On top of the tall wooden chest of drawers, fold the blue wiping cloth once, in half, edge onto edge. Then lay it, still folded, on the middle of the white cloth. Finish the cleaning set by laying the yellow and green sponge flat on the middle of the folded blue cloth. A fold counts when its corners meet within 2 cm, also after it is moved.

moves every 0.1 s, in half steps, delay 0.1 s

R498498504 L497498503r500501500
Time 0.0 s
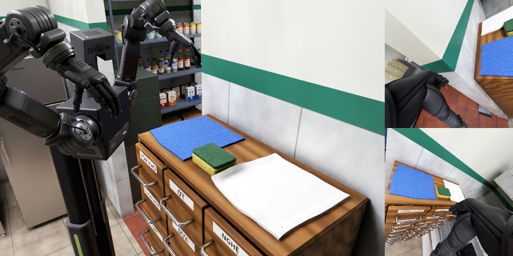C526 R447558397500600500598500481081t513490603i518589604m503590605r489590602l476588586e366552425 L491558496500600500402500519081t513510603i518411604m503411605r489410602l476412586e439536567

R505502509500504500500t500503501i500498501m500499500r500498500l500499501 L495502491499504498500t500497501i500502501m500501500r500503500l500502501
R516510515500512497500t500509502i500495501m500497500r500496500l500497502e498504494 L491508471497510497500t500488503i500506502m500504501r500505500l500504502
R530518525500520494500t500504501i500496501m500495500r500496500e496508490 L486516448496520495500t500495501i500505501m500505500r500505500l500503502
R542526533501528492500t500510502i500495501m500495500r500495500l500496502e498510486 L484522427492526494500t500497500i500504500r500504500
R549530537502532490500t500501500i500498500m500498500r500498500l500499501e504506489 L486528414491530492500t500499499i500501499m500504499r500505500l500505502
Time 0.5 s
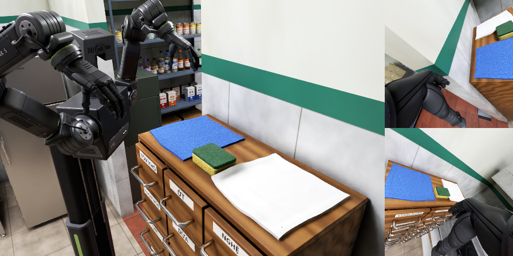C526 R452561400502600500596498471075t513497605i518584606m503585605r490585602l476584588e366553424 L490560487502600498404503528074t513503605i518419607m503415605r490416602l476415588e440536564

R551532540502534490500t500502500r500495500l500497502e509504489 L495530409491532492500t500497500i500499499m500505500r500505500l500503501e542518463
R553532542502534490500t500508501i500495501m500497500l500497502e516500491 L510532411492532494500t500496500i500504499m500505500r500505500l500502501
R554532543502534490500t500499499i500499500r500498500l500498501e522496492 L530534416492530494500t500496500i500504498m500505500r500505500l500503501
R557532543502534490500t500500499i500497500m500495500r500495500l501496502e527492492 L545534421492526494500t500496500m500505500r500505500l501505502e561534452
R555532542502536490500t500498499i500498499m500495500e533488492 L555534426492524494500t500496500i500499499m500505500l501505502e571544451
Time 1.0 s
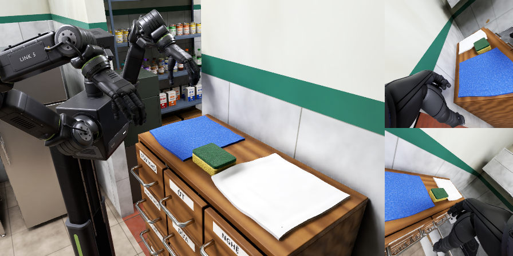C526 R466569409510600500583492445067t513500605i518579606m503580605r490578602l477579590e370552423 L494568465506599491414510550061t513497605i517425605m503423605r490425602l477422591e450541554

R553532542502536490500t500502499m500495500r500495500l500496502e540486494 L559534427492524494500t500496500i500503500m500505500r500503500l500504502e578556450
R553532542502534490500t500504500i500496500m500495500r500496500l500496501e546484497 L560534429492522494500t500499500i500501500m500501500r500503500l500503501e579566447
R553532542502534490500t500504500i500495500m500495500r500495500l500496501e553484496 L561536430492522494500t500493500i500506500m500502500r500504500l500504500e573574441
R553532542502534490500t500505500i500495500m500495500r500495500l500496500e560484498 L561536430492522494500t500499500i500502500m500503500l500502500e564580436
R550536539503532492500i500496500m500495500r500495500l500498499e564486497 L558538436495522497500t500497500i500505500m500505500r500504500l500503500e550580432
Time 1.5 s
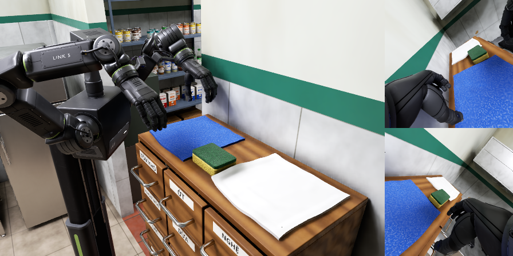C526 R477576416515599498566488426056t513505605i518573605m503573605r490572602l478571593e380549422 L507575450508599486424515563051t513492605i517429605m503428605r490429602l477428592e466556542

R544540536507528496500t500504500i500495500m500495500r500496500e566488493 L552544444498520501500t500498500i500502500m500501500r500504500l500503500
R536540529511522501500t500504500i500495500m500495500r500497500e561492494 L540546457504518505500t500489499i500506500m500502500l500503500
R528538523514518504500t500505500i500496500l499499499 L526542472505516506500t500499500i500502500m500503500
R517526517t500505500 L514530485504510505500t500497500i500503500m500502500
R506512510t501515498i500493499m500496499l500499500 L505516496503506503500t500502500i501500500m500502500
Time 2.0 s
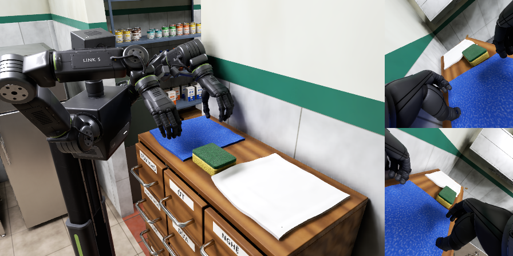C526 R486585422515599502553494415042t513512605i517567605m504567605r490567602l477569591e392546422 L516585440502599487432511573042t513487605i517434605m504432605r490433602l477431592e470568529

R499502508503502500500t500503500i500498500m500499500
Rt500497500i500501500m500501500
Lm500501500
Li499500500
hold
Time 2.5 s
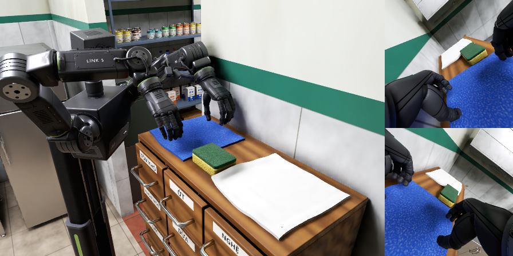C526 R486585422515599503552495415041t513513604i518566605m503567605r490567602l477569591e393546422 L516585440502599488433510573042t513488605i518433605m504433605r490433602l477431592e470570528

L497498505
R497498505
L497496508
hold
hold
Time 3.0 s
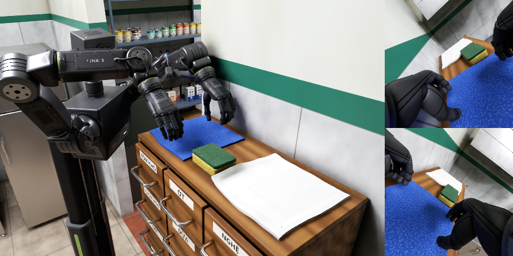C526 R486585423515599503552495415042t513512604i518566605m503567605r490567602l477569591e393546422 L516585441502599488433510573042t513488605i517433605m504433605r490433602l477431592e470569528

hold
L495502504
R496510501 L494512502501500502500
R494522502 L493524501504500505500
R494532502 L492532499505500506500
R494532502e504512480 L492534499505500506500
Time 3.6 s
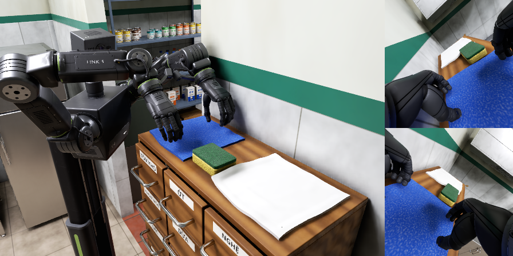C526 R486587422515599503552495415042t513512604i518566605m503567605r490567602l477569591e392547422 L515587440500599489433508574042t513488605i517433605m504433605r490433602l477431592e471570528

R496522501e505512482 L494524502
hold
R497502503 L497502505
hold
Rt499500500
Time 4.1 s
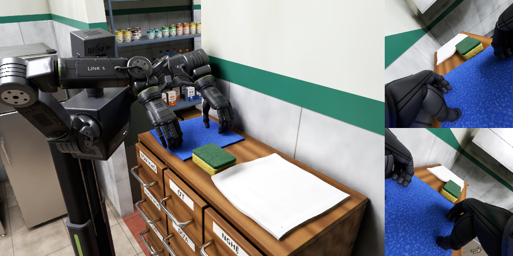C526 R485591422515599503552495415042t513512604i518566605m504567605r490567602l477569591e393548419 L514591440498600491433505574042t513488604i517433605m504433605r490433602l477431592e471571528

hold
R497502503 L497504503
R497504503t499503500i500497500m500498500r500497500l500496500 L497506503t500498500i500503500m500503500r500503500l500502500
Rt499505500i500495500m500495500r500495500l500494500 Lt500495500i500505500m500505500r500505500l500505500
Ri500495500r500495500l500494500 Li500505500m500505500r500505500
Rt499504500i500495500m500495500r500495500l500494500 L498506501i500505500m500505500r500505500l500505500
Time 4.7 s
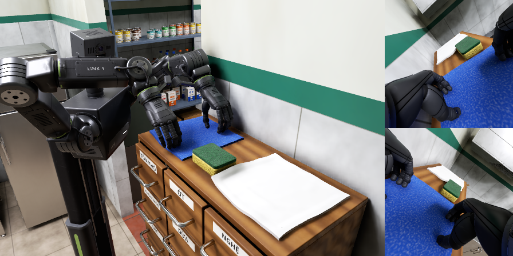C526 R485591423515599503552495415035t513515604i517562605m504563605r490563602l477563591e393548419 L514591441498600491433505574035t513485604i517438605m504437605r490437602l477435592e471571528

Rt499504500i500495500m500495500r500495500l500494500 Lt500496500i500505500m500505500r500505500l500505500
Rt499504500i500495500m500495500r500495500l500495500 Li500505500m500505500r500505500l500505500
Rt499504500i500495500m500495500r500495500l500495500 Lt500496500i500506500m500505500r500505500l500505500
Rt499505500i500495500m500495500r500495500l500495500 Lt500495500i500506500m500505500r500505500l500505500
Rt499505500i500495500m500495500r500495500l500495500 Li500506500m500505500r500505500l500505500
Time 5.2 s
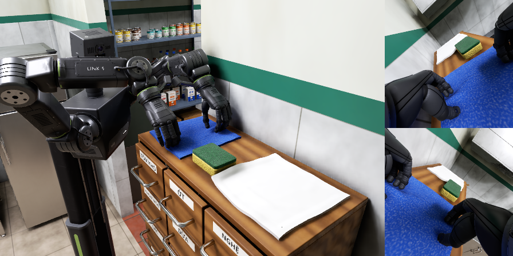C526 R485591422515599503552495415023t513519605i517554605m504555605r490555602l477554591e393548419 L514591441498600491433505574025t513483605i517447606m504445605r490446602l477444592e471571528

Rt499505500i500495500m500495500r500495500l500495500 Lt500494500i500506500m500505500r500505500l500505500
Rt499506500i500495500m500495500r500495500l500495500 Lt500494500i500506500m500505500r500505500l500506500
Rt499506500i500495500m500495500r500495500l500495500 Lt500494500i500507500m500505500r500505500l500506500
Rt499506500i500494500m500495500r500494500l500495500 Lt500493500i500507500m500505500r500505500l500506500
Rt499507500i500494500m500495500r500494500l500495500 Lt500492500i500507499m500505500r500505500l501506500
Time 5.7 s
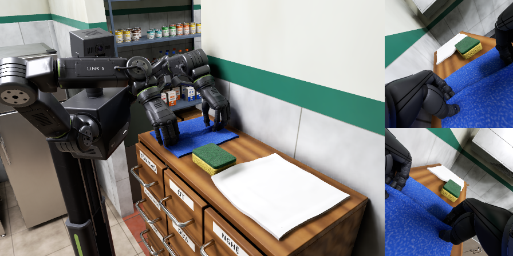C526 R485591422515599503552495415010t513525605i517547606m504548605r490548602l476547592e393548419 L514591441498600491433505574014t513480605i517454606m504452605r490453602l476452592e471571528

Rt499507499i500494499m500495500r500494500l500495500 Lt499492500i500507498m500505500r500505500l501506500
Rt499508499i500494498m500495500r500494500l501495500 Lt499492499m500505500r500505500l500506500
Rt499505499i500494498m500495500r500494500l501496500 Lt499497499m500505500r500505500l500505500
Rt499503499m500495500 Li500503499m500505500r500505500
Ri500499500m500495500 Lt500491498i500502499m500501499
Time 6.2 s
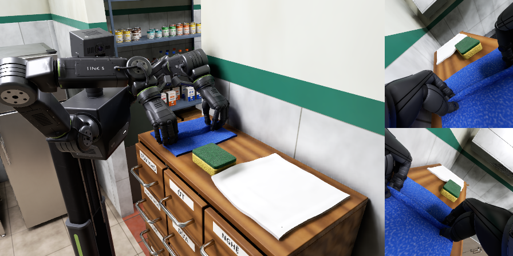C526 R485591422515599503552495415004t513526606i518543606m504542606r490539603l477540592e393548419 L514591441498600491433505574005t513477605i518459605m504459606r490460603l476460592e471571528

Rt500510498i499497499m500499499r500499499 Lt500486497i500504499m500500499
Rt500515496i499495498m500499498 Lt500485496m500500498
Rt500516496i499494498 Li499505498m500501499
hold
hold
Rm500497499
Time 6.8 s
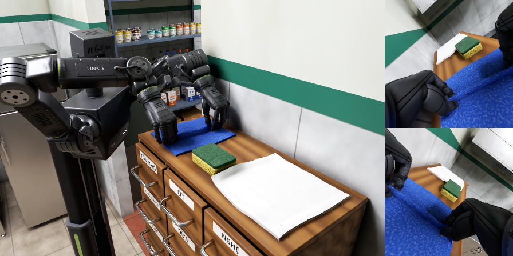C526 R485591422515599503552495415003t513528606i518544606m503542605r490539602l477540592e393548419 L514591441498600491433505574003t514474605i518458605m503458605r490462602l477460592e471571528

R500498500i499493497 L503500500
R500490500 L503492500497500497500
R498482501 L501482502496500495500
R497472503 L501472504495500494500
R494470505 L497468508495500494500
R492472507 L494470508
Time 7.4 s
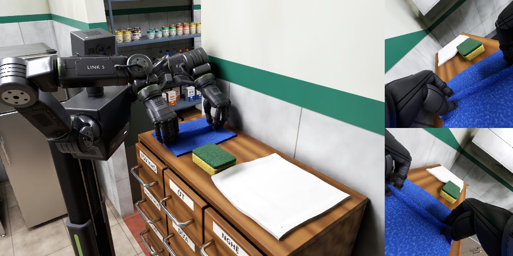C526 R485588422515599503552495415002t513529605i517545606m503543606r490539602l477540592e392548420 L515589440500599489433508573003t513474605i518458605m503458605r490462602l477460592e471570529

R494482505 L494480508497500497500
hold
hold
hold
hold
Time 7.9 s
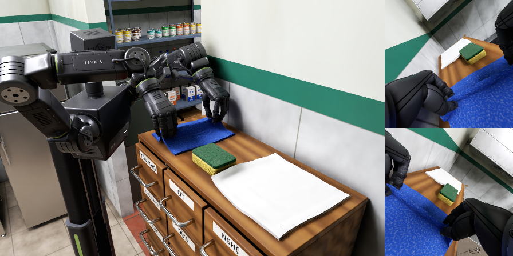C526 R485586422515599503552495415002t513529605i517545606m503543606r490539602l477540592e392547420 L515586440502599488433510573003t513474605i518458605m503458605r490462602l477460592e470569529

R495498504
R494496505499500498500t501515495i500491497m501496498 L497496505499500498500t500486496
R494488502493500495500t501516495i500490497 L493488504493500495500t500485496i499507497m500503499
R495478497488500492500t501517494 L493480501488498489500
R495466494482498489500 L493470501481498485500
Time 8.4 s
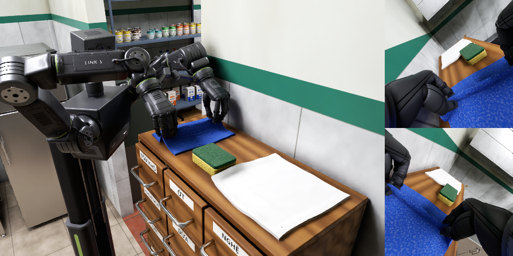C526 R485585422516599501552492415002t514529606i518544606m504543606r490539602l477540592e391547421 L515584440504599486433513573003t513473605i517457606m503458605r490462602l477460592e471568531

R495460491480498486500m500495498 L493462501479498482500i500509497e510484536
R495454488478496484500 L489454499474496480500t501486495e509484535
R495450483477494483500 L488448495474496480500e500482527
R499442472477488483500i498490496 L487442488474496480500t500485495m501504498
R501438462480484483500 L487440482477496483500
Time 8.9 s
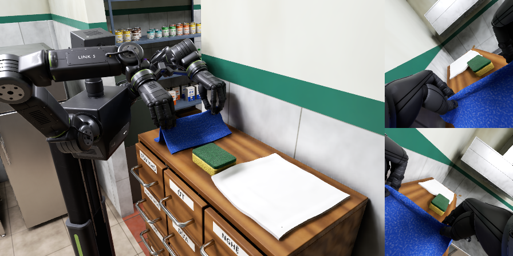C526 R485575418527595487553474419002t514529606i519544606m503542606r490539602l477540592e386547422 L514575438518594470434535567003t514473605i518458606m503458605r490462602l477460592e471563538

R504442454481482485500 L487442476478494484500
R506450449481480485500 L488450474478494484500
R511462448478480484500e492538457 L491462471477494486500e492502485
R510472454480482486500e493542456 L490474474478496484500e498506489
R502492472484486490500e488538462 L487494488484496490500e506506500
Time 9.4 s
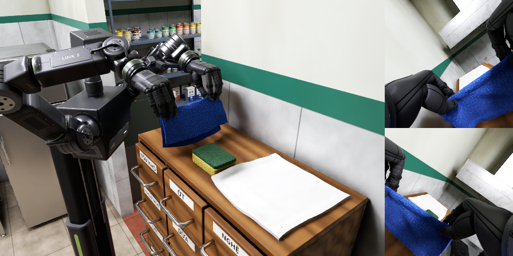C526 R487563405542588477560454434002t514530605i518545606m503542606r490538602l477540592e383554414 L512564431532583455437554556002t514473605i519457606m504458606r490462602l477460592e468561536

R488512492490490495500e482532473 L478512506e512502516
R473528515497494500500 L469528522e518498530
R466538527501496502500 L464538532501500502500
R462542533504498505500 L461544534504500505500
R461548531505500506500 L464548534507502508500
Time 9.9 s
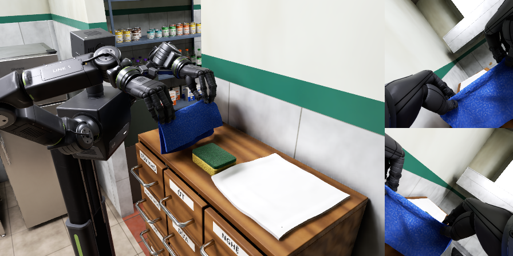C526 R484568406544587477563451439002t514530605i518545606m503542606r490538602l477540592e378560410 L507568433533581452438557553002t514473605i519457606m504458606r490462602l477460592e471560542

R463550530507500508500 L464550532509502508500
R465550530508500509500 L465550530509502508500e517508525
R465550530508498509500 L467550532509502508500e523516523
R464548532506498510500e476510503 L465550533508502509500e523516523
R462544533505498509500e474506507 L464544534508502509500
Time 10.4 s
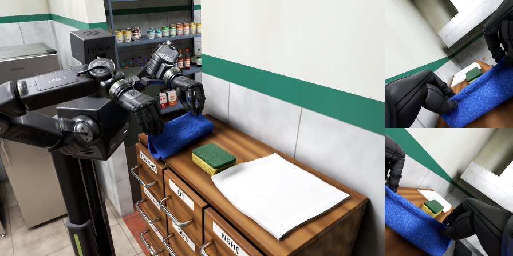C526 R476580412540590481566458437002t514530605i518545606m503542606r490538602l477540592e373565408 L499580439528585457435550557003t514473605i519457606m504458606r490462602l477460592e474561549

R462540533505498509500e470496518 L464540534508500509500
R464534532507500508500e472492522 L464534532509502508500
R468528528507500508500i499489496e477492520 L470528526508502506500
R479516518505500506500t499511496i499494497m500499498r500504501l499503501 L479516518t500489497i499504498m500500499r499496500l499496500
R489504509t499507498i500497498m500501499r500506500l499504500 L491506511503500503500t499492498i499499499m499498499r500493500l499495500
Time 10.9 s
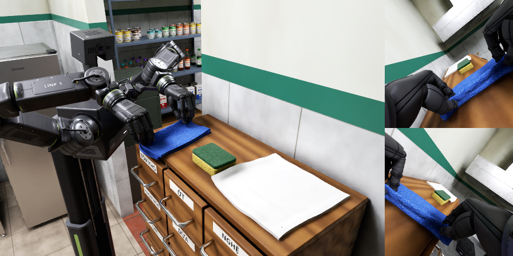C526 R469588419534593486568465436002t514529605i518545606m503543606r489539602l477541592e367564412 L491588446523589461433543561003t514473605i518457606m504457605r489461602l477460592e476561553

Rt498498499i500507499m500509499r499514501l500512500 L497498505t499501500i499490500m499490500r500489500l499485501
R498496501t498501500i500501499m500504500r500506500l500506500 Lt499496500i499494500m500496500r500493500l501494500
R498494504t498495500i500506499m500508500r500508500l501510500 L498494504t499502499i500489498m500492500r500493500l501493499
Rt499490500i500510500m500510500r501510499l500511500 Lt500508500i500488499m500490500r500492500l500490499
R497494505t500487500i500513500m500513500l500511500 L495494504t500513500i500487500m500487500r500489500l500489500
